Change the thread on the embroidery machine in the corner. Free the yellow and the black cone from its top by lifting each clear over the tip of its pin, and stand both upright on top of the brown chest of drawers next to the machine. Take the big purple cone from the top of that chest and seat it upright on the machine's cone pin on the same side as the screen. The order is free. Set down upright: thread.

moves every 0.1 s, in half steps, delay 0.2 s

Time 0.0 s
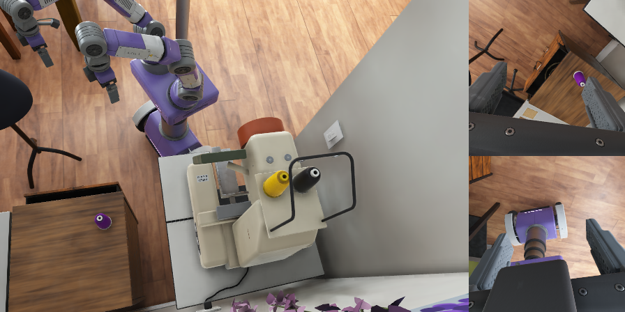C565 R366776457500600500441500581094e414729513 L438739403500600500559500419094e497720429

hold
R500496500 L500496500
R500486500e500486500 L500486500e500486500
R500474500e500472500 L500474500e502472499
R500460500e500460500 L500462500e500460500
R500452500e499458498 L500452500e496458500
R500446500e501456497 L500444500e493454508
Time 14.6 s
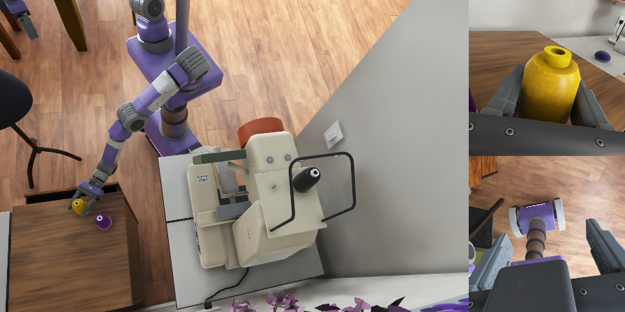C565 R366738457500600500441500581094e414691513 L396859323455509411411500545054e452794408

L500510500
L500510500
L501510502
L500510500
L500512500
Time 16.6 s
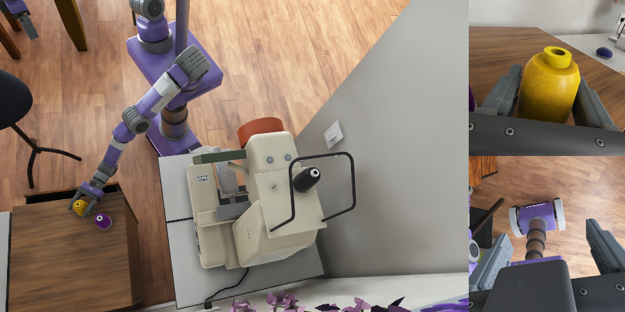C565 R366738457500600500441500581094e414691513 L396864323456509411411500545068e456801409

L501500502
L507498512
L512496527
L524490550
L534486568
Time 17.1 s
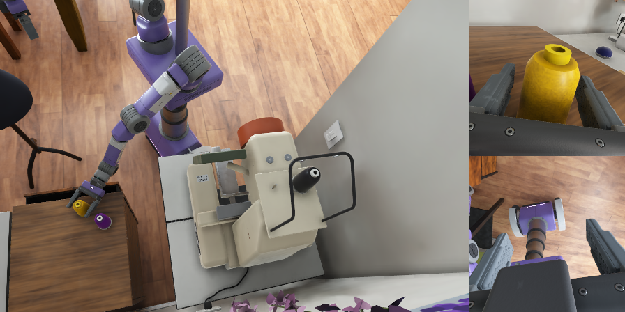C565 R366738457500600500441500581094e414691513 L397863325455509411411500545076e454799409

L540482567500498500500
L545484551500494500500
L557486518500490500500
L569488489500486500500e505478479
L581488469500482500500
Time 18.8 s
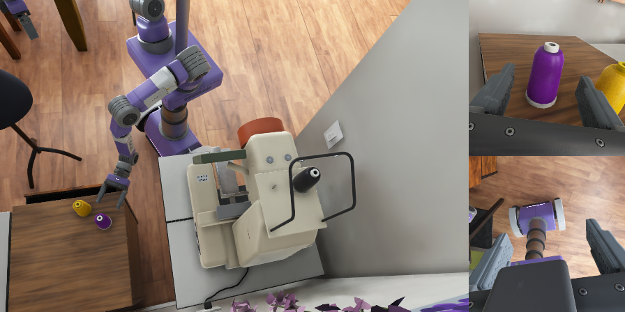C565 R366738457500600500441500581094e414691513 L428857331473510404404500528076e447778405

L481526438
L481522438
L484516443
L485508451
L487504457
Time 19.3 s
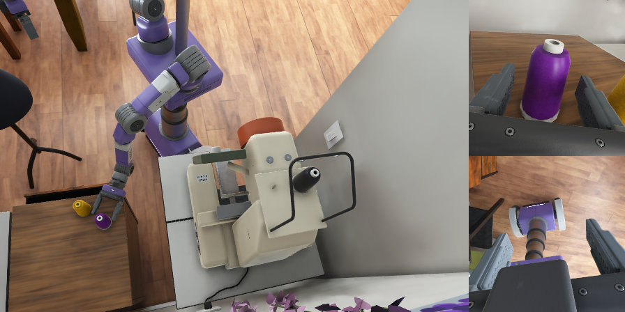C565 R366738457500600500441500581094e414691513 L424862318473509404404500527076e453788403

L490502473
hold
hold
L500500500500502500471
hold
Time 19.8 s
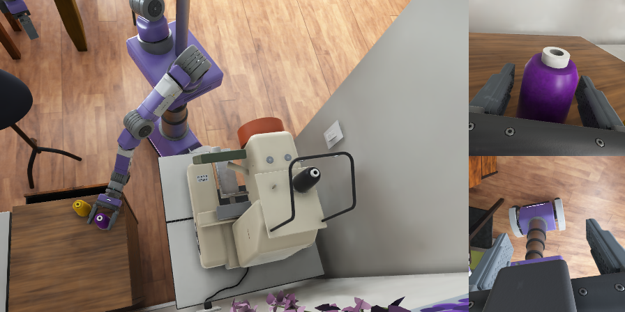C565 R366738457500600500441500581094e414691513 L421863309473510404404500527076e459796401

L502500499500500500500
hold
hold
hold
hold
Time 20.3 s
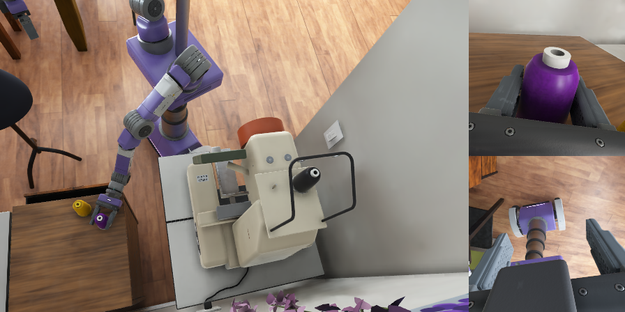C565 R366738457500600500441500581094e414691513 L421863309472510404404500528055e459795401

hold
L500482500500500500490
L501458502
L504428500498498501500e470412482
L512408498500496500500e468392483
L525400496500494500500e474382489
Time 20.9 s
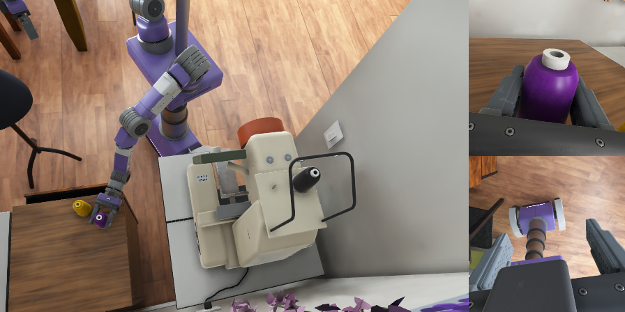C565 R366738457500600500441500581094e414691513 L422857309472510404404500528055e456790400

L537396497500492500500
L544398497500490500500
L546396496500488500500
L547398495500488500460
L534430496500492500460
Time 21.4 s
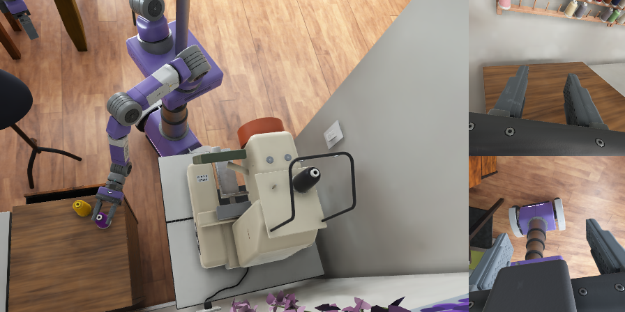C565 R366738457500600500441500581094e414691513 L430831309478510403402500522045e450760397

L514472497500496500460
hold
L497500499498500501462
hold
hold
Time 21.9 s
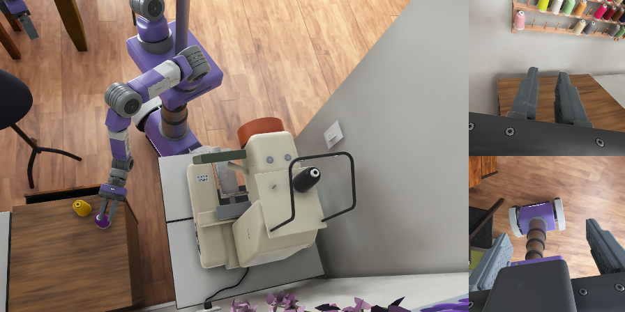C565 R366738457500600500441500581094e414691513 L436819308483510402401500517017e451745398

L497510511500502500540
L492522523500504500540
L487538539500506500540
L482552552500508500540
L479562563500508500540
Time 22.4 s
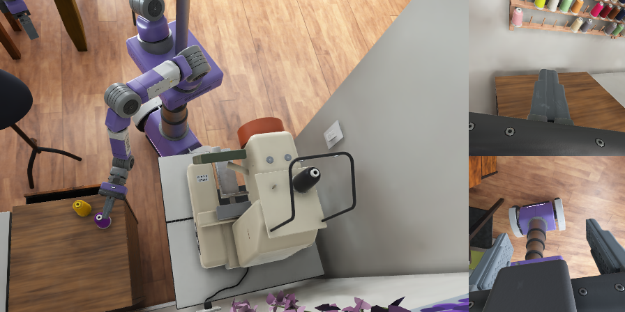C565 R366738457500600500441500581094e414691513 L434822311481509402402499519000e450747399

L478568566500508500540
L482574559499508498540
L483580550499508498533
L489584535500506500500
L495580521
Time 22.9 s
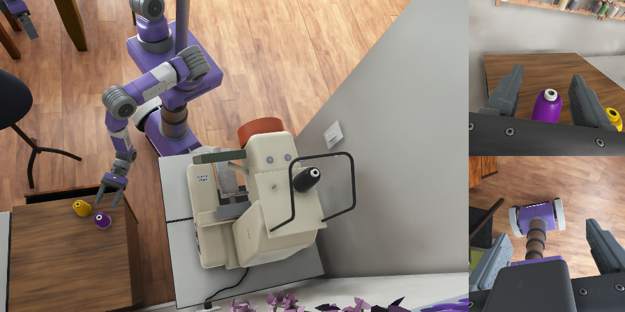C565 R366738457500600500441500581094e414691513 L429839327474509404404500526065e445760403

L498562510
L499542503
L498522501500502500500
L500508500
hold
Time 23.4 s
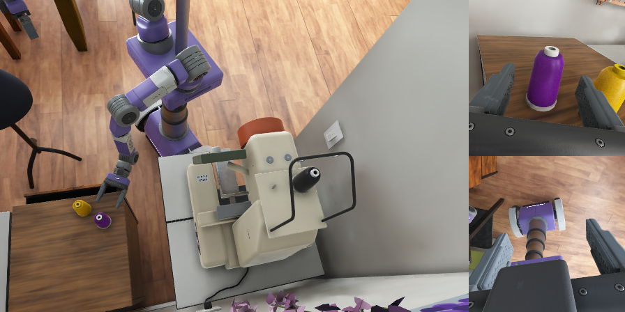C565 R366738457500600500441500581094e414691513 L428856331472509404404500528077e446777406

hold
L494508485
L488518468
L483524450
L480526441
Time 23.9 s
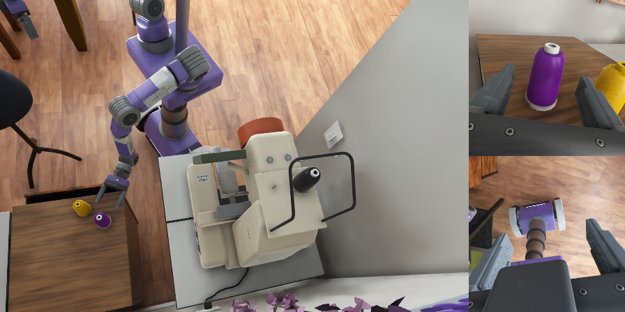C565 R366738457500600500441500581094e414691513 L427857329471509405404500529077e447779405

L479522439
L482514444
L485508451
L488504461
L492502477
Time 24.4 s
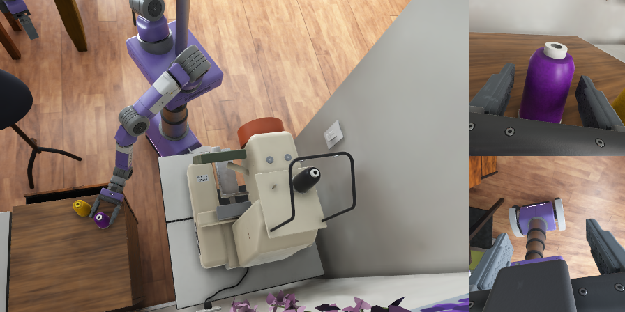C565 R366738457500600500441500581094e414691513 L422863314471509405404500529077e455791403

hold
hold
L501498502500500500468
L500498500
hold
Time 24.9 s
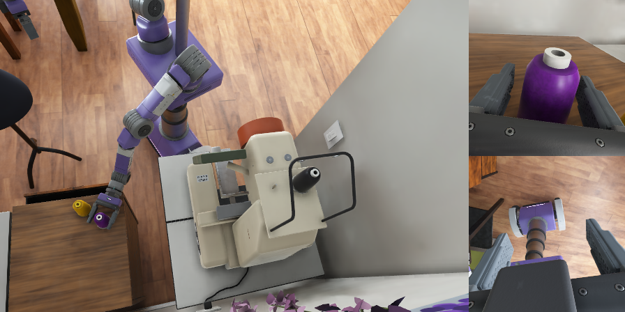C565 R366738457500600500441500581094e414691513 L421863310471509405404500529077e459795402

hold
hold
hold
hold
hold
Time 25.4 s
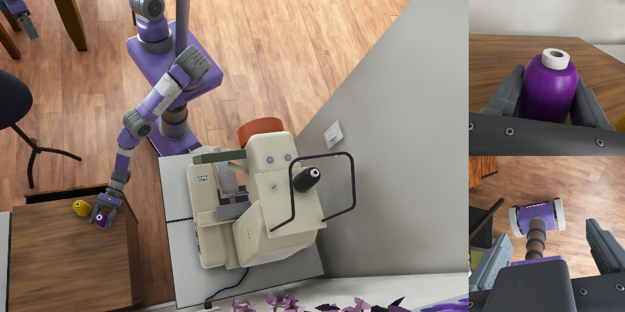C565 R366738457500600500441500581094e414691513 L421863310471509405404500529055e458795402

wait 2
L500486500
L500472500
L497462499
L500466500
L500478500e495474491
L500492500
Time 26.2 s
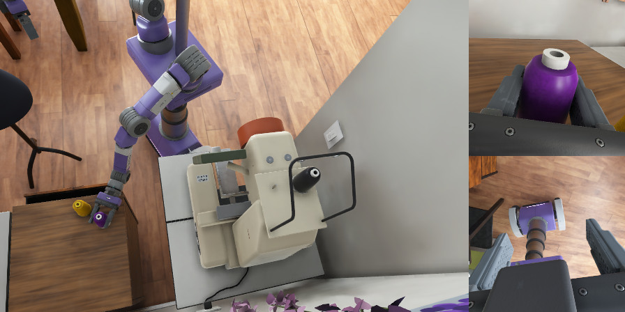C565 R366738457500600500441500581094e414691513 L421858310471509405404500529054e455789401

hold
hold
L500480500
L502458499
L506426499500498500500
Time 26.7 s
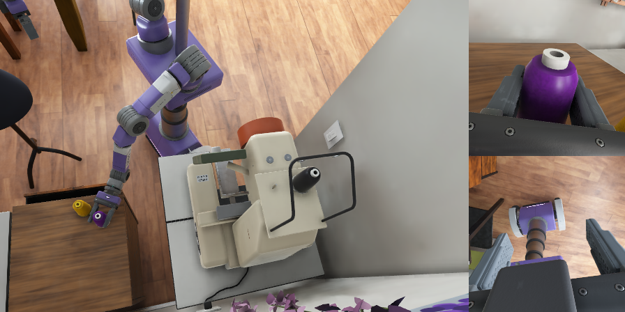C565 R366738457500600500441500581094e414691513 L421856310471509405404500529054e455786400

L515408499500496500500
L526394498500494500500
L540394495498492501500
L547394495498490501500
L549396494500490500500
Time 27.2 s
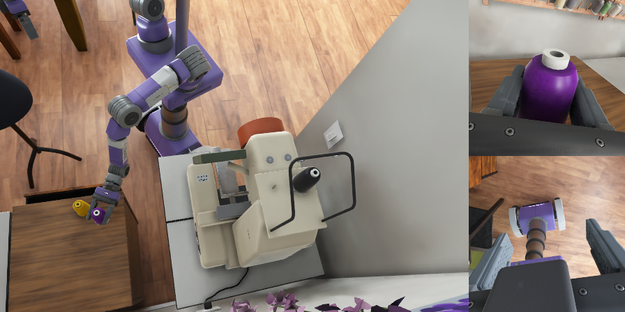C565 R366738457500600500441500581094e414691513 L424836310473509404404500527054e449764399

L551394494500490500500
L552394495500490500500
L552394495500490500500
L549396494500490500500
L549396494497490499500
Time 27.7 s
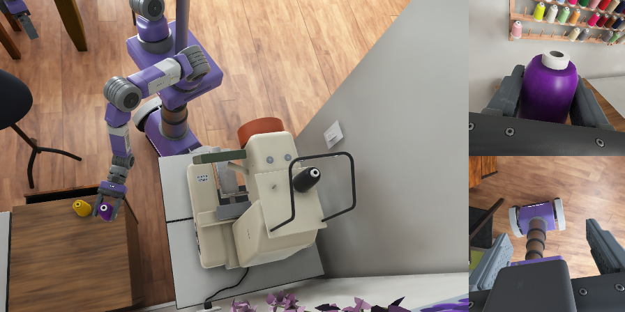C565 R366738457500600500441500581094e414691513 L437808309481509402402500519054e452736400

L550396496499490498500
L550396496500490500500
L550396496500490500500
L550396496498490501500
L550396496498490501500
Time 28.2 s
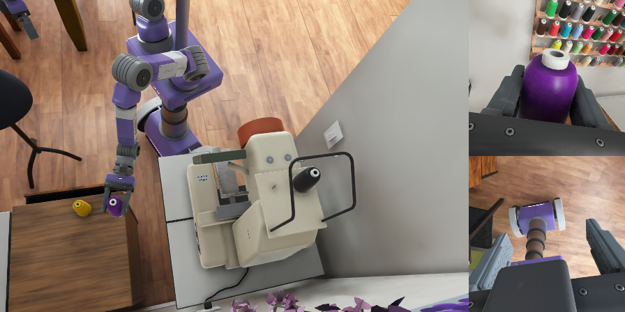C565 R366738457500600500441500581094e414691513 L450781308490509401400500510054e463712405

L547398495500492500500
L547396495500492500500
L550396496500490500500
L550396496500490500500
L550396496500490500500
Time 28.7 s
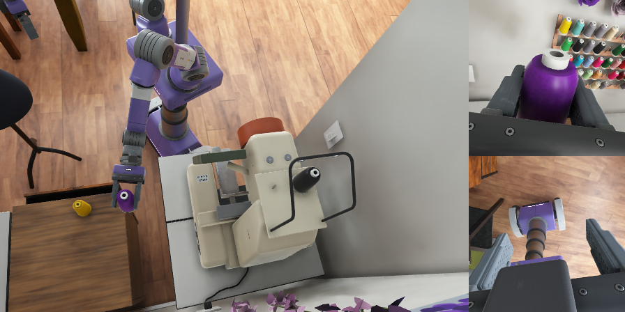C565 R366738457500600500441500581094e414691513 L463753306498509400400500502054e480693414

L548396497498490501500
L548396497498490501500
L550396496499490498500
L553396497499490498500
L555398498500490500500
